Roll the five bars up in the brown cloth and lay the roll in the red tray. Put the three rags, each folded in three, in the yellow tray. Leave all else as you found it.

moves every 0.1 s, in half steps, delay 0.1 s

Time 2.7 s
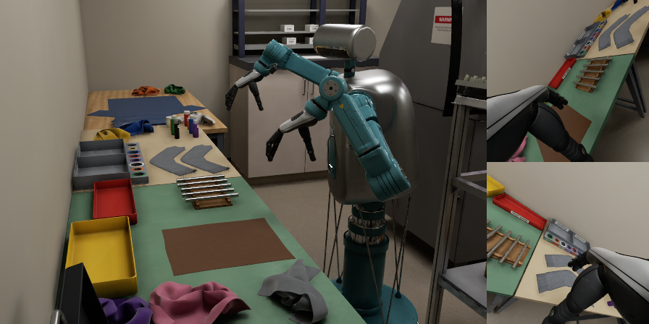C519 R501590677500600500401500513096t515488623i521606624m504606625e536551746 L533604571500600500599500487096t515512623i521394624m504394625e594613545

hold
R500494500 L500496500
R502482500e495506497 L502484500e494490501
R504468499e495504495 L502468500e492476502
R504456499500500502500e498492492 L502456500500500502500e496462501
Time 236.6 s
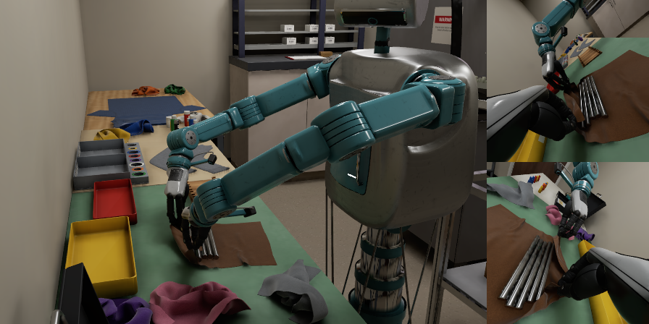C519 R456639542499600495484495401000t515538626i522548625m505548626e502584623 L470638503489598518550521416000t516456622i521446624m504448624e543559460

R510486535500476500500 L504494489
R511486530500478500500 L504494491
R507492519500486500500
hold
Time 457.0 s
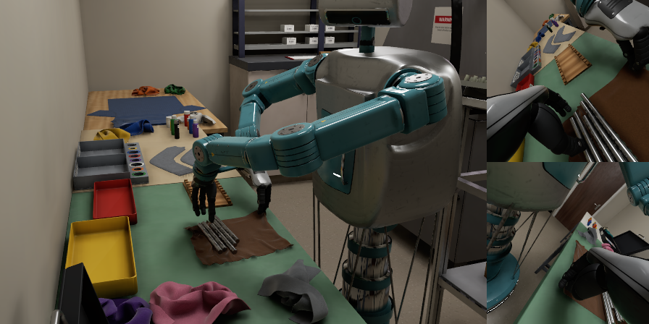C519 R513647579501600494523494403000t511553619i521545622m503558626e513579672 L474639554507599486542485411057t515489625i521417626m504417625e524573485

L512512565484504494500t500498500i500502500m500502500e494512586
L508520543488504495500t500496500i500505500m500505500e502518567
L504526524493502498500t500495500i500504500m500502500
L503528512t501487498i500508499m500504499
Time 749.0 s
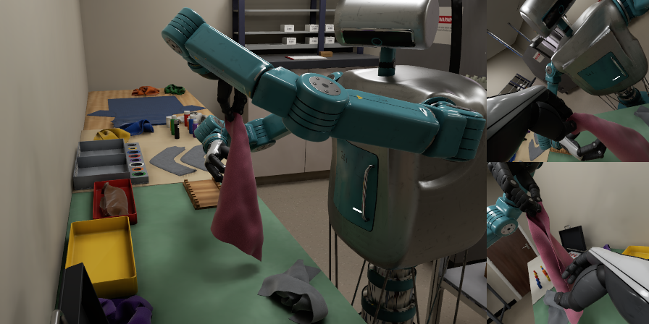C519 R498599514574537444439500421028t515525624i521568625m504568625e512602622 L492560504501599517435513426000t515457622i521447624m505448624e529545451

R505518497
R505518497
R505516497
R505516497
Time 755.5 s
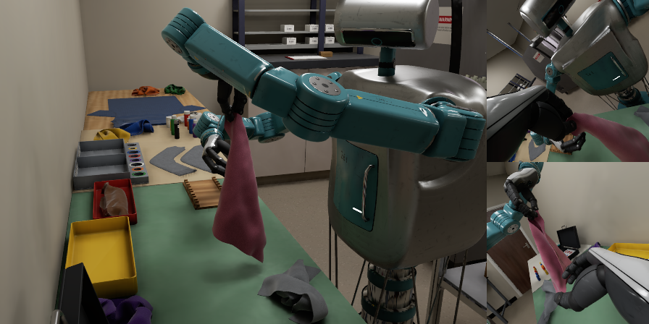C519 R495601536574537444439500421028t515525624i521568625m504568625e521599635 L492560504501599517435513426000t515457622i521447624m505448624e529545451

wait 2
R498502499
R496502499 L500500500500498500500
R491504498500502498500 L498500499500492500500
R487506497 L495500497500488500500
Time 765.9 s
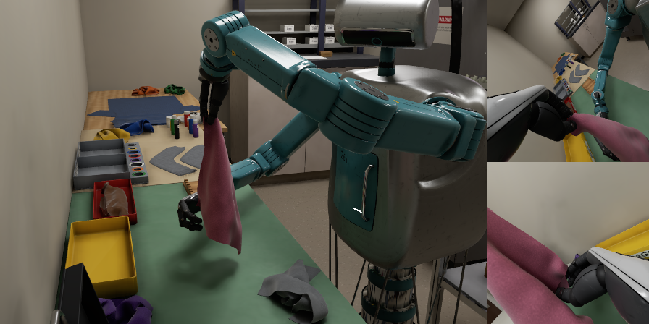C519 R476620498540510409408500460012t516534624i521562625m504561625e521618611 L481561498486598510526514404000t515457622i521447624m505448624e541544427

Rt500501500i500499500m500499500
Rt500508498i500496499m500497499
Rt500501500i500499500m500499499
Rt500504499i500497499m500497499
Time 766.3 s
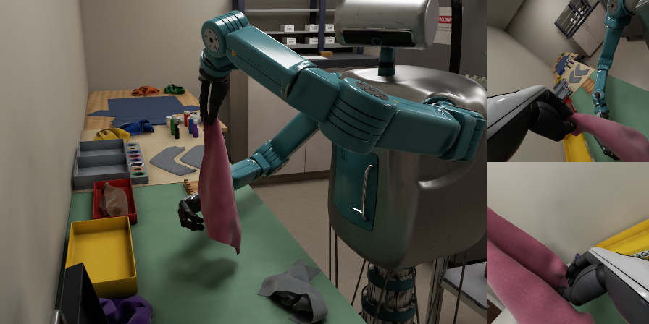C519 R477620498540510409408500460006t516538623i521559625m504558625e521618611 L481561498486598510526514404000t515457622i521447624m505448624e541544427

Rt500496501i500500501m500501500
hold
Ri500501501m500502501
Rt500502501i500497500m500497501
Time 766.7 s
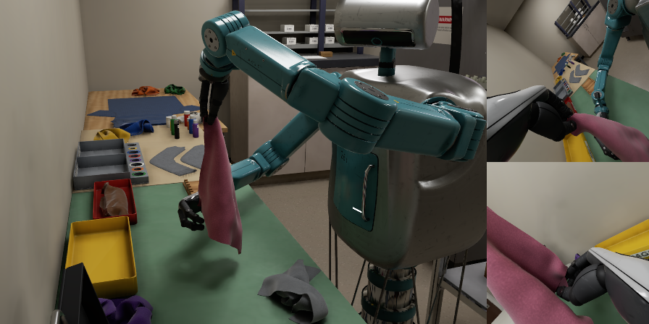C519 R477620498540510409408500460008t515535624i521558626m504558625e521618611 L481561498486598510526514404000t515457622i521447624m505448624e541544427

Rt500504501i500494500m500496501
Rt500505500m500495500
Rt500506500i500494500m500494500
Rt500506500i500494499m500494500
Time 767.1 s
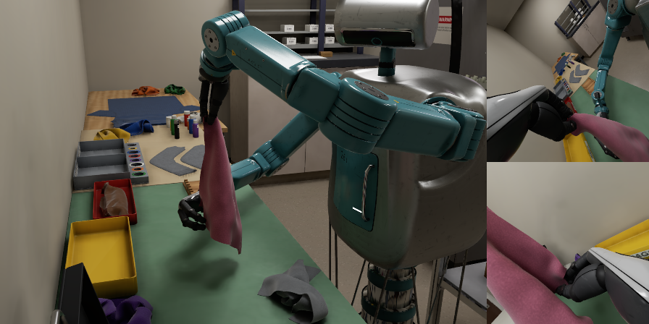C519 R477620498540510409408500460000t515538625i521554626m504554626e521618611 L481561498486598510526514404000t515457622i521447624m505448624e541544427

Rt500507499i500493498m500494499
Rt500506498i499495498m500497498
Rt501513495i498490496m500495497
Rt502521492i498485494m501493496
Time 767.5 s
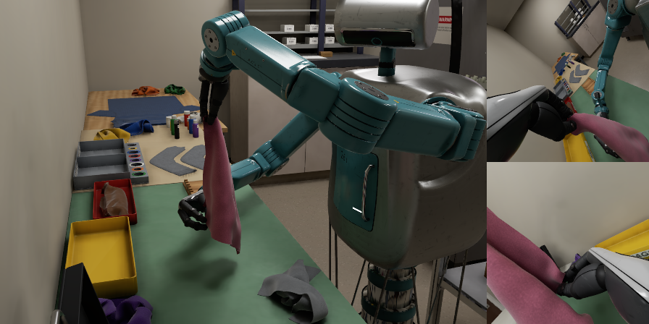C519 R477620498540510409408500460000t514538626i522553626m504551626e521618611 L481561498486598510526514404000t515457622i521447624m505448624e541544427

Rt503525490i498483493m501492496
Rm501492496
hold
Rt503523491
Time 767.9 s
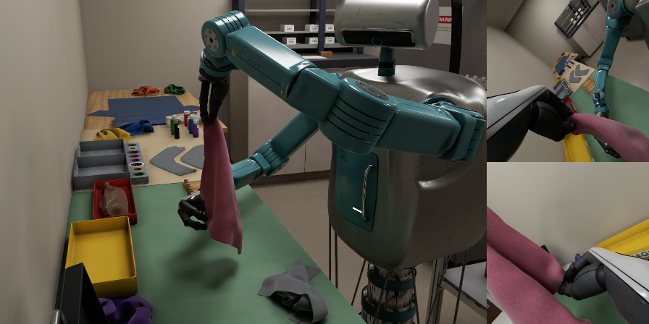C519 R477620498540510409408500460000t514540625i524549625m504551626e521618611 L481561498486598510526514404000t515457622i521447624m505448624e541544427

hold
hold
hold
hold
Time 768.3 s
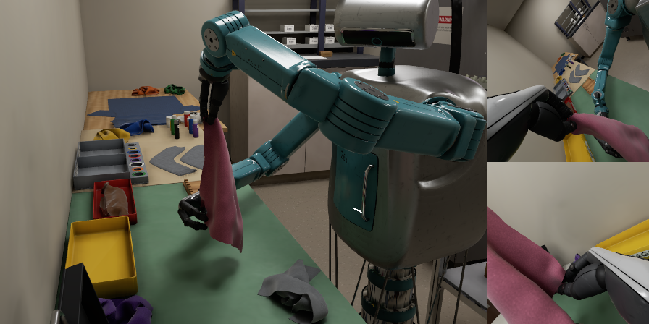C519 R477620498540510409408500460000t514541625i524549625m504551626e521618611 L481561498486598510526514404000t515457622i521447624m505448624e541544427

hold
hold
hold
hold
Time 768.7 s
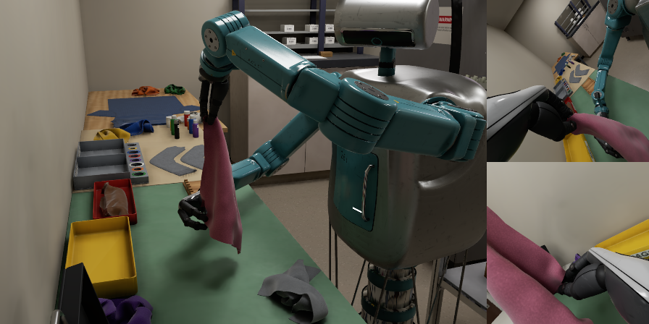C519 R477620498540510409408500460000t514541625i524549625m504551626e521618611 L481561498486598510526514404000t515457622i521447624m505448624e541544427

hold
R496498501502500500500
R492496502504500501500 L500500498
R481494505507500502500 L501502496500502500500
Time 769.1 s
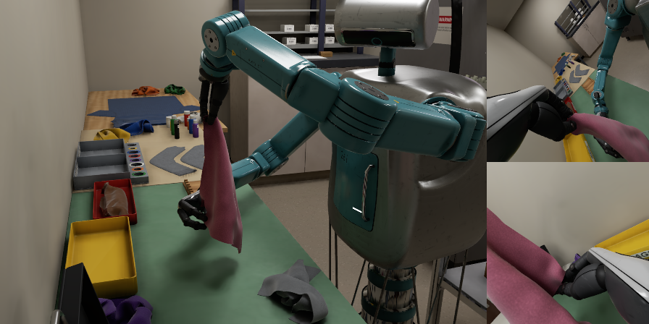C519 R476620498540511409408500460000t514541625i524549625m504551626e520618611 L481561498486598510526514404000t515457622i521447624m505448624e541544427

R471490507510500506500e469468507 L503502495
R463486509514500507500e463458509 L502502493500502500500
R460484512516500506500 L501504494500504500500
R462482513516500506500 L501506494
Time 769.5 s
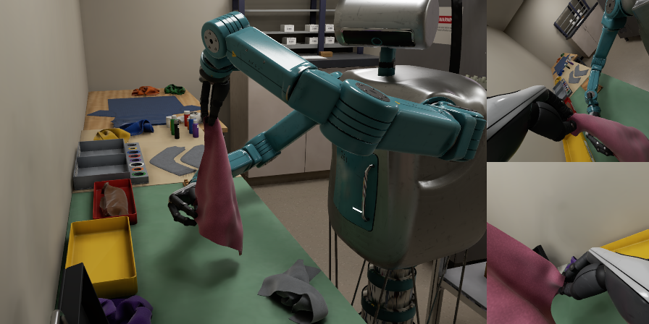C519 R470618500539520410408500460000t514541625i524549625m504551626e514612612 L481561497486598510525514404000t515457622i521447624m505448624e541544426

R465482517518502508500 L502506491500504500500
R475478523519502510500 L502506491500504500500
R484474528519502512500 L502506491500506500500
R491470533521504511500 L502506493500506500500
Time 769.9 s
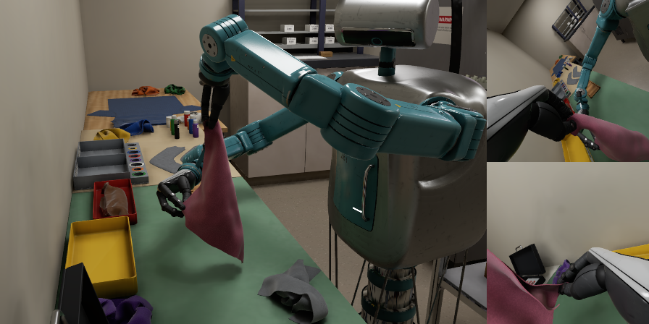C519 R463614504537534414408499461000t514541625i524549625m504551626e508602615 L482562495487598511522514403000t515457622i521447624m505448624e542546426

R494468536522504513500 L502508493500506500500
R497466538522504513500 L502508491500508498500
R499468537522502513500 L502508489500508500500
R497468538520502514500 L502510491500506500500
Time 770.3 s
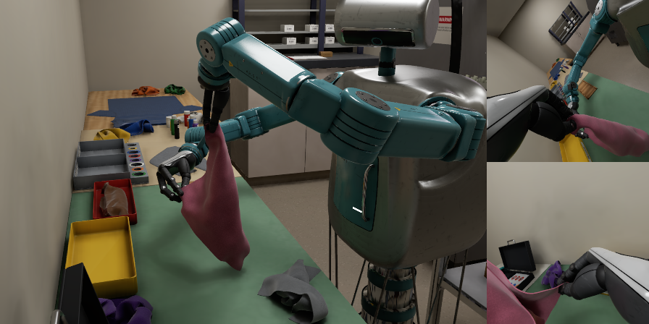C519 R462608512530551419407496463000t514541625i524549625m504551626e506593622 L482564493488599512516514402000t515457622i521447624m505448624e541547425

R499468537520502514500 L504510491500506500500
R499466537522504513500 L502508491500508500500
R501466537522504513500 L502508491500508500500
R502466534524504513500 L502510493500508500500
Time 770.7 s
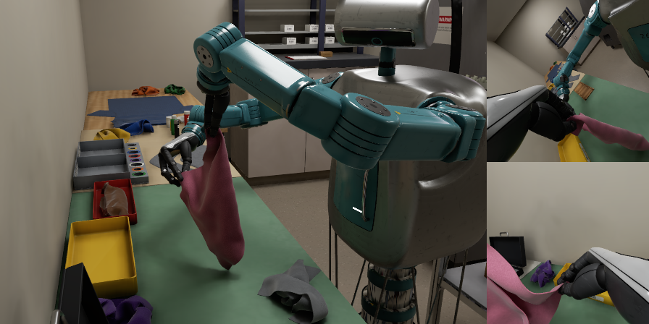C519 R461601521522566428407492465000t514541625i524549625m504551626e506586627 L483566491488598512511514402000t515457622i521447624m505448624e542549424

R504464532524506513500 L501512494500508500500
R507462531524506513500 L501514496500510500500
R509462531526508512500 L501514496500510500500
R509460529526508514500e495460505 L501514496500510500500
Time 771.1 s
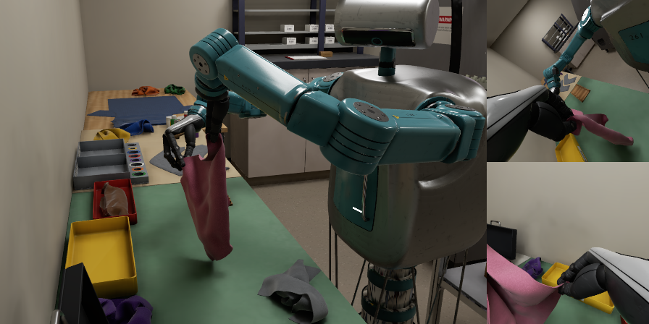C519 R462594528512579440406489467000t514541625i524549625m504551626e506579631 L483569490489598513504514401000t515457622i521447624m505448624e541551424

R511460528526508514500 L501514496500510498500
R513462528526508514500 L501514496500510500500
R511462528526508514500 L501514496500510500500
R510462526526506512500 L501514496500508500500
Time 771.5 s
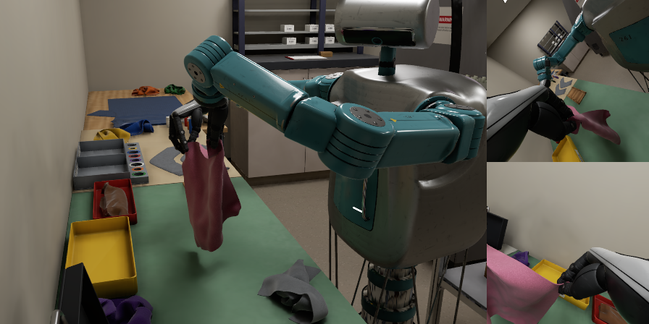C519 R463586535499590456405484471000t514541625i524549625m504551626e505571631 L483572489490598514497514401000t515457622i521447624m505448624e540553425

R510462526526506512500 L501514498500508500500
R510466524524508513500 L501514498498510500500
R509470520521506511500 L501512496498508500500
R506480515514504507500 L500508498500506500500
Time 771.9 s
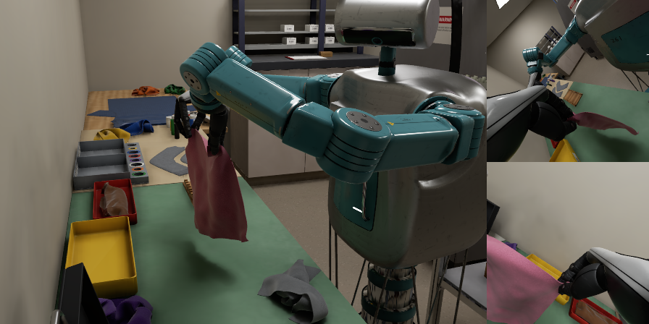C519 R465578541488595473406480473000t514541625i524550625m504551626e504564630 L484575489491599514490513401000t515457622i521447624m505448624e540555426

R504488507509502504500 L500504498
R501496504
hold
hold
